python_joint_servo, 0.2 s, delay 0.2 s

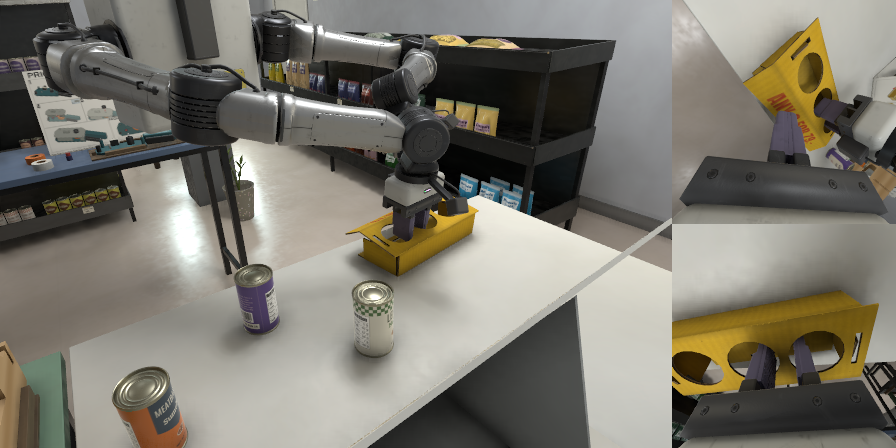R joints 82 -6 -99 47 -86 82 57, 602 74 50, -10 0 -100, -7 -100 0, 24. L joints 74 51 -86 117 -123 64 114, 527 180 98, 44 -23 -87, 57 -68 47, 0. Torso joints 285. Base. Camera 999 -463 411, -66 60 -46, 69 72 -6
right.servo_j([1.432, -0.102, -1.729, 0.826, -1.495, 1.427, 0.995])
right.gripper.move(0.024)
left.servo_j([1.287, 0.886, -1.500, 2.043, -2.155, 1.124, 1.995])
left.gripper.move(0.000)
torso.move(0.285)
base.move(0.000, 0.000, 0.000)

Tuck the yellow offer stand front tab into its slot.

right.servo_j([1.430, -0.103, -1.730, 0.825, -1.497, 1.424, 0.996])
right.gripper.move(0.000)
left.servo_j([1.113, 0.784, -1.444, 2.121, -2.595, 1.202, 2.602])
torso.move(0.286)
